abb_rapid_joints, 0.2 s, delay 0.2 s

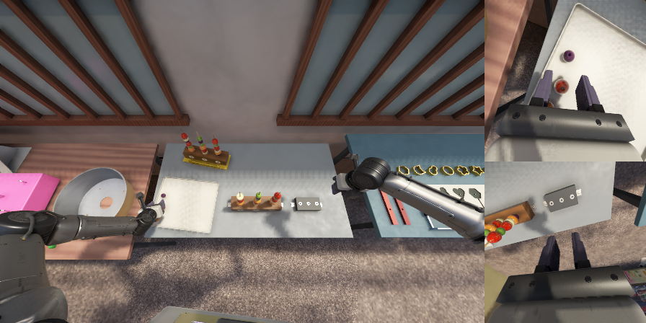R joints 69 66 -94 111 73 -72 48, 436 -354 318, 0 0 -100, 0 -100 0, 24. L joints 44 60 -120 89 -24 -44 -40, 342 466 71, 60 18 -78, 29 -96 0, 42. Torso joints 552. Base. Head 6 64. Camera 221 6 940, 43 4 -90, 10 -99 0
T_ROB_R: MoveAbsJ [69.1,65.7,-94.3,110.9,73.0,-71.6,48.3], vmax, fine, tool0;
T_ROB_R: g_MoveTo 24.2;
T_ROB_L: MoveAbsJ [43.6,60.0,-119.7,89.1,-24.3,-44.0,-40.4], vmax, fine, tool0;
T_ROB_L: g_MoveTo 41.8;
Set_torso [552.1];
Set_base [0.0,0.0,0.0];
Set_head [5.8,64.3];

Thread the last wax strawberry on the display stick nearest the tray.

T_ROB_L: MoveAbsJ [39.3,55.3,-118.1,80.7,-27.3,-41.9,-35.7], vmax, fine, tool0;
Set_base [0.0,-0.1,0.0];
Set_head [5.9,64.3];
